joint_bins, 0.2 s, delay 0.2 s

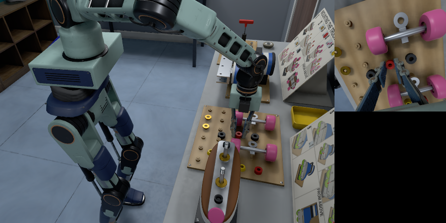R joints -145 -75 -131 90 -71 51 137, 563 -22 23, 0 0 -100, 100 -9 0, 23. Torso joints 439. Base. Camera 462 -741 684, -17 76 -63, 98 18 -4

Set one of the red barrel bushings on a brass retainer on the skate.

132 133 131 132 131 131 126 1 128 128 128 128
